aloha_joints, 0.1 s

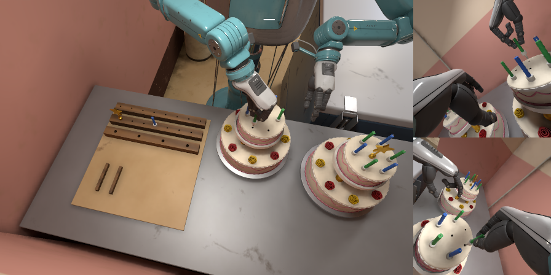R joints 89 8 -80 62 86 -57 -6, 577 54 284, 1 3 -100, 53 85 3, 0, tips 15 37 125, 16 55 126, 6 44 66. L joints 48 53 -64 131 0 -79 82, 494 209 234, 47 -2 -88, -88 -14 -46, 38, tips 15 -11 124, 15 -83 126, 6 -44 74. Torso joints 410. Base. Camera 948 3 842, -44 -10 -89, -22 98 0
[0.834, 0.931, -1.116, 2.294, 0.003, -1.376, 1.428, 0.39, 0.015, -0.011, 0.124, 0.015, -0.083, 0.126, 0.006, -0.044, 0.074, 1.552, 0.137, -1.402, 1.081, 1.494, -0.999, -0.096, 0.00, 0.015, 0.037, 0.125, 0.016, 0.055, 0.126, 0.006, 0.044, 0.066, 0.410, 0.000, 0.000, 0.000]

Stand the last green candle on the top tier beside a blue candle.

[0.834, 0.931, -1.116, 2.294, 0.003, -1.377, 1.428, 0.40, 0.015, -0.010, 0.124, 0.015, -0.083, 0.126, 0.006, -0.044, 0.074, 1.537, 0.138, -1.405, 1.082, 1.485, -0.988, -0.098, 0.00, 0.016, 0.045, 0.123, 0.017, 0.046, 0.123, 0.006, 0.044, 0.066, 0.410, 0.000, 0.000, 0.000]
